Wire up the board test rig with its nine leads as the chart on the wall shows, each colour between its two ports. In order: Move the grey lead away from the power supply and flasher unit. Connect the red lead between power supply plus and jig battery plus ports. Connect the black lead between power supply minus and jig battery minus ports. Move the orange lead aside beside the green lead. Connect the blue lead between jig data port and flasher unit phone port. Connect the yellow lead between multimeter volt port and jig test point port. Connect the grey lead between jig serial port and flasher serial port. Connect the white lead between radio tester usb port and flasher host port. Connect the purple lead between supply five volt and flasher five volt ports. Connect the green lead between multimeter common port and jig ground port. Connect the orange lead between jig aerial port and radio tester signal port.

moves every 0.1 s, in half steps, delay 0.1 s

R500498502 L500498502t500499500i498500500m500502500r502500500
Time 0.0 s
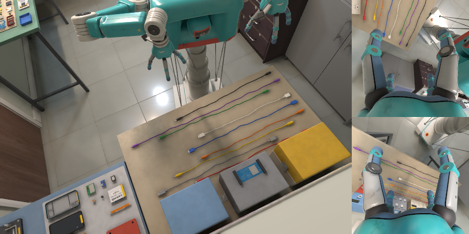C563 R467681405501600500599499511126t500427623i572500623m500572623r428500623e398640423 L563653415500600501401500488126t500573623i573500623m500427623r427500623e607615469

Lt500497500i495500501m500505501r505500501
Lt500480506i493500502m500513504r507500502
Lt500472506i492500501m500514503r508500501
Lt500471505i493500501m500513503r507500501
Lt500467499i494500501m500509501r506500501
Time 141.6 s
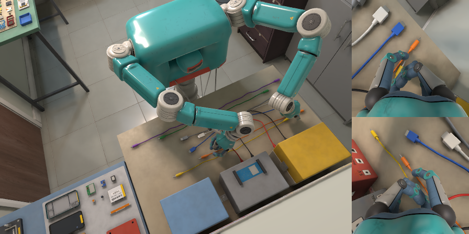C563 R510743330447582479576557530000t500524579i513500624m500495596r487500623e470682356 L606744373553582520577443529000t500476580i513500623m500505597r486500623e602656413

R465504491 L530502517498508500500
R461506488500502500500 L535508520498508500500
R471510492 L528512516
R484516498 L517514509
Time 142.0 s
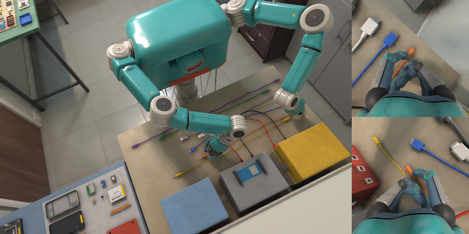C563 R503745327446582480577557529000t500524580i513500624m500495597r487500623e464682350 L612746377554582517578443526000t500476579i513500623m500505596r486500623e605655417

R494516499 L508516503
R498512500 L502514502
R500510502 L498512502
R500510502 L498510500
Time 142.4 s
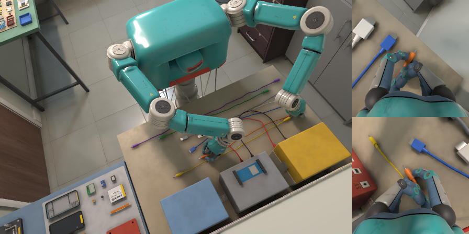C563 R502748327446582480577557529000t500524579i513500624m500495596r487500623e462684349 L614750377554582517578443525000t500476580i513500623m500505597r486500623e606657418

R500508502 L500508500
R500506502 L500504502
Ri501500500 L500506502
Rr499500501 Li500500501
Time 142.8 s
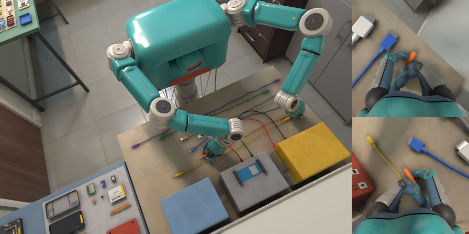C563 R502750327446582480577558529000t500524580i513500623m500495597r487500623e463686350 L614751377555582517578442526000t500476580i513500623m500505597r487500623e606659417

Ri502500500
hold
R500506502i502500501r498500502 Li492500499r508500499
Rr497500502 Li485500492r515500492
Ri502500502r496500503
Li489500493r510500494
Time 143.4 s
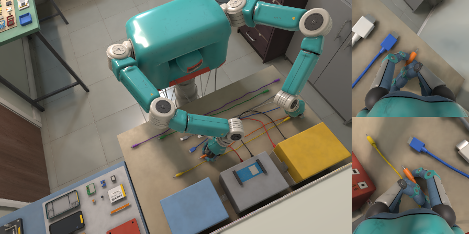C563 R502750327446582480577558528000t500524580i513500623m500495596r488500623e463686350 L614751377555582517578442525000t500476580i511500623m500505597r490500623e606659417

Li491499494
Li491499495r509499495
Li491499495r508499495
Li492499496r508499496
Li492499496r508499496
Li493499497r508499497
hold
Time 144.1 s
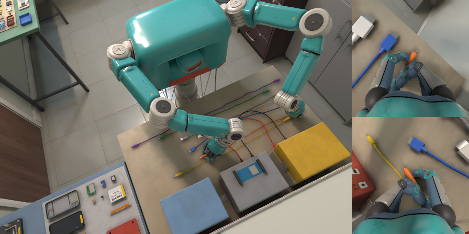C563 R502749327446582480577558528000t500524580i513500623m500495597r488500623e463685350 L614751377555582517578443525000t500476579i511500622m500505596r490500622e606659417

hold
Li490500497r510500496
Li485500491r515500491
hold
Lr515500490
hold
Lr514500491
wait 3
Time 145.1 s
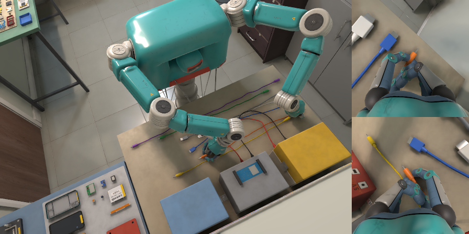C563 R502749327446582480577558528000t500524580i513500623m500495597r488500623e463685350 L614751377555582517578443526000t500476579i510500621m500505596r491500622e606659417

Ri490500498r509500498
Ri485500491r515500491
Ri485500491
Ri490500493r512500493
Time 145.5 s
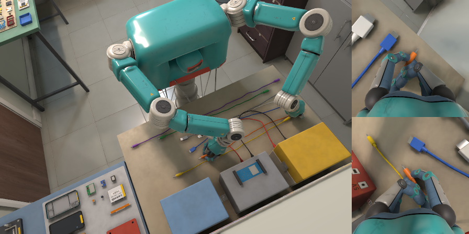C563 R502750327446582480577558528000t500524579i510500623m500495596r490500623e463685350 L614752377555582517578443525000t500476580i510500621m500505597r491500622e606659417

Rr510501494
Rr510501495
Rr509501496
Ri491501495r509501496
Ri491501496r508501497
Ri491501495r508501496
hold
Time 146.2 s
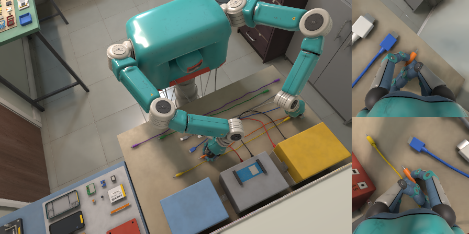C563 R502750327446582480577558528000t500524580i510500622m500495597r490500622e462686350 L614751377555582517578443525000t500476579i510500621m500505596r491500622e606659417

hold
Ri491500497r509500497
Ri485500491r515500491
hold
hold
hold
Ri486500491
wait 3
R500496502 L500494502
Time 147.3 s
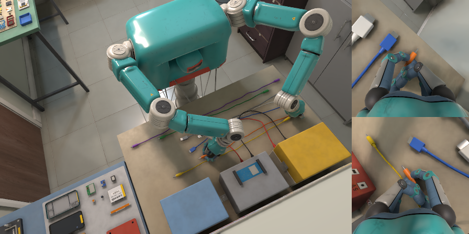C563 R502750327446582480577558528000t500524580i510500621m500495597r490500622e462686350 L614752377555582517578443525000t500476580i510500621m500505597r491500622e606659417

R502488502 L498486502
R502476502 L498476500
R501472504 L496472501
R501482504
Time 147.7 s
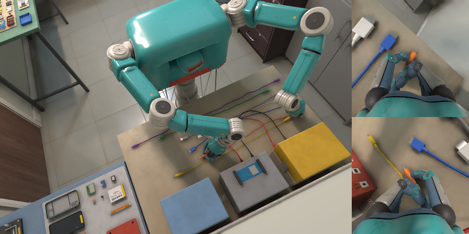C563 R502748327446582480577557529000t500524580i510500621m500495597r490500622e462684349 L614749377554582517578443525000t500476580i510500621m500505597r491500622e606657418

R500492502 L498492502
R500496500
hold
L500498502
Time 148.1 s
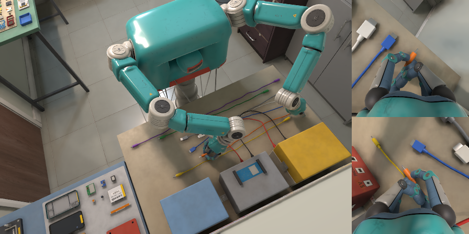C563 R502746327446582480577557529000t500524580i510500621m500495597r490500622e462683349 L613747377555582517578443525000t500476579i510500621m500505596r491500622e606656418

R499494504e504492501 L500496502
R497478510e496470497 L497478510
R491456517e493454491 L491454519
R486434526e485428490 L486434528e503454531
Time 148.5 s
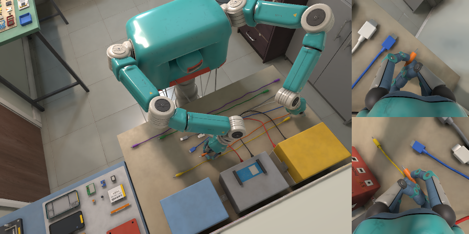C563 R502744328446582480577557529000t500524579i510500621m500495596r490500622e462680349 L613745377554582517578443525000t500476580i510500621m500505597r491500622e607655419

R476426537e479410493 L478426539e499470520
R456446548e462426486 L456448548500498498500e502462527
R435478557500500500500e447456478 L438478559500496500500e493474509
R427494558500498500500 L428492560502496500500
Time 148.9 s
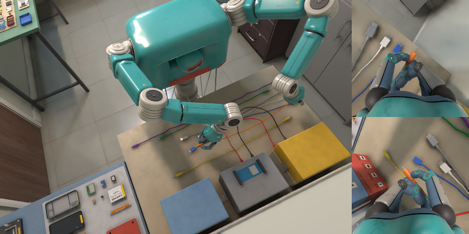C563 R496731336446582480577557529000t500524580i510500621m500495597r490500622e457664346 L607733385555582517578443526000t500476580i510500621m500505597r491500622e607646426

R425494557 L426496562502496500500
R426496560 L428498560500496500500
R426498560502498500500 L428498560500494500500
R426498560e457482489 L426498560500494500500
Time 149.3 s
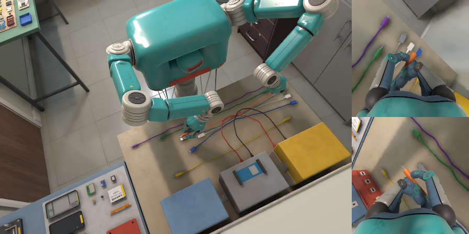C563 R480730348447582479576558529000t500524580i510500621m500495597r490500622e444658342 L591732398554582519577443528000t500476580i510500621m500505597r491500622e605643425

R426498560 L426500562e469494463
R428500560500500500500 L428502562502496500500
R431508558500498498500 L432510559502494500500
R450536549 L450538547e458524443
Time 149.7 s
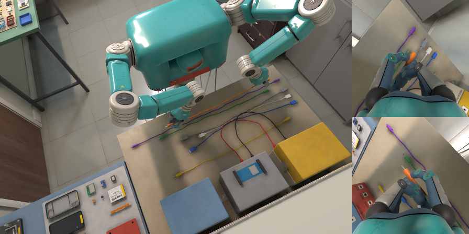C563 R463731361447582478576557530000t500524580i510500621m500495597r490500622e436655340 L575732412554582521576442530000t500476580i510500621m500505597r491500622e599642417

R472564540 L470564538500498502500e444526439
R486564528 L486564526e457532451
R493548517 L492550515e477538466
R499532510 L497534510
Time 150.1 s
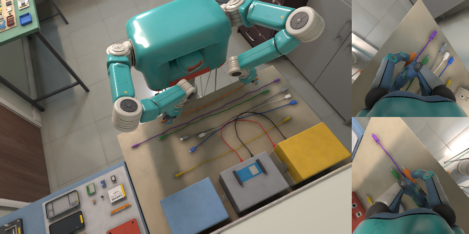C563 R455742370447582478576557531000t500524580i510500621m500495597r490500622e438664338 L567744420553582522575442532000t500476579i510500621m500505596r491500622e589648405

R499524506 L497524506
R497516504 L497516504
R497510504 L500510502
R500504502
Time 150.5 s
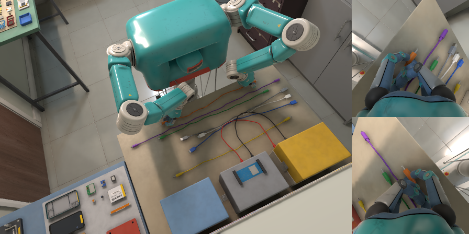C563 R455748371447582478576557531000t500524579i510500621m500495596r490500622e440669338 L566750421553582522576443532000t500476580i510500621m500505597r491500622e587654401

hold
hold
hold
Li506500500r493500500
Li507500500
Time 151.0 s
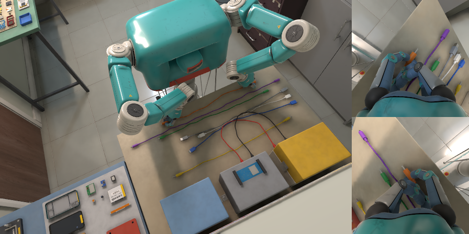C563 R455749371447582478576557531000t500524580i510500621m500495597r490500622e440669338 L566751421553582522576443532000t500476579i510500621m500505596r491500622e588655401

Li507500500r493500500
Lr494500500
Li500500501r499500501
Li497500501r502500501
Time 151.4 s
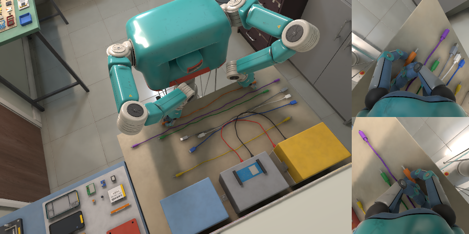C563 R455749371447582478576557531000t500524579i510500621m500495596r490500622e440669338 L566751421553582522576443532000t500476580i517500621m500505597r484500621e588655401

Li497500501
Li497500501r503500501
hold
hold
Ri507500500r493500500
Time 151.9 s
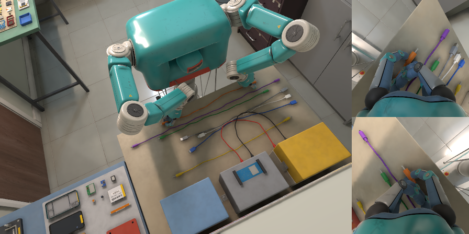C563 R455749371447582478576557531000t500524580i510500621m500495597r490500622e440669338 L566751421553582522576443532000t500476580i514500623m500505597r486500623e588655401

hold
Ri507500499r493500499
R500498502i506500500r494500500
Ri500500501r499500501
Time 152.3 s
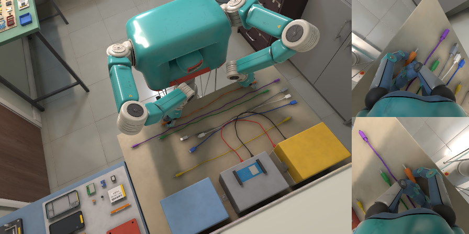C563 R455749371447582478576557531000t500524580i515500621m500495596r484500621e440669338 L566751421553582522576443532000t500476580i513500623m500505597r487500623e588655401

Ri498500502r502500502
Ri496500502r504500502
Ri497500501
hold
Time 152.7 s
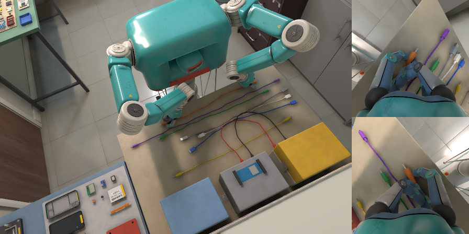C563 R455749371447582478576557531000t500524580i515500623m500495597r485500623e440669338 L566751421553582522576443532000t500476580i513500623m500505597r487500623e588655401

hold
Li502500500r498500500
hold
hold
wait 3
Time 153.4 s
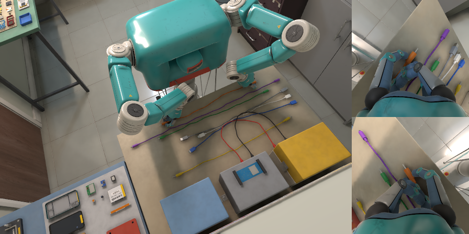C563 R455749371447582478576557531000t500524579i513500623m500495596r487500623e440669338 L566751421553582522576443532000t500476580i515500623m500505597r485500623e588655401

hold
hold
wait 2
R502476500 L500478500
R507454495500498500500 L505456495
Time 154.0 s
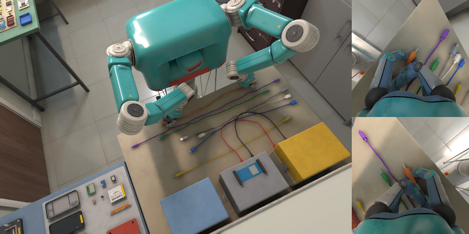C563 R455749371447582478576557531000t500524580i513500623m500495597r487500623e440669338 L566750421553582522576443532000t500476579i515500623m500505597r485500623e588655401

R522440485500494500500 L517440484
R538434473500492500500 L529434472500502500500
R550440465500490502500 L539440459
R559452460500488502500 L546450450500502498500
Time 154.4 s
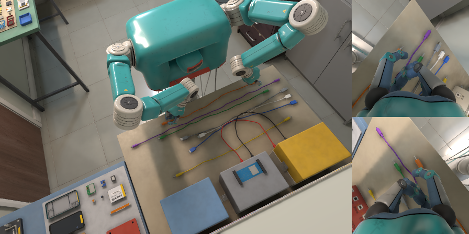C563 R460737368448582476575557534000t500524580i513500623m500495596r487500623e439660339 L570739418553582522576443531000t500476580i515500623m500505597r485500623e592643409

R565476455500488500500 L551474445500504498500
R570496452498488500500 L554494439
R570506450498488500500 L556504438500502500500e516506513
R572510452500488500500 L558508440500504500500e511508506
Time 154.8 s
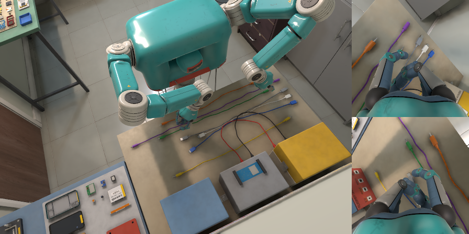C563 R476732356450582471571557541000t500524580i513500623m500495597r487500623e444658342 L583733403553582521576443530000t500476580i515500623m500505597r485500623e598639419

R570518454500490500500 L553518441e520528501
R563528457498492500500 L549528445e523546495
R552534465498494500500 L541532456
R538532473 L529532468498502500500
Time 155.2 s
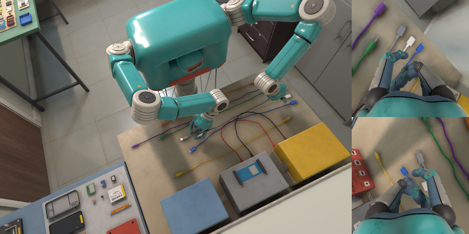C563 R490736347452582468568558545000t500524580i513500623m500495597r487500623e453663345 L593738392554582520577443528000t500476579i515500623m500505596r485500623e602645419

R525526482500496498500 L519526479
R518518491 L512518486
R509508497 L505508493
R502500500498500500500
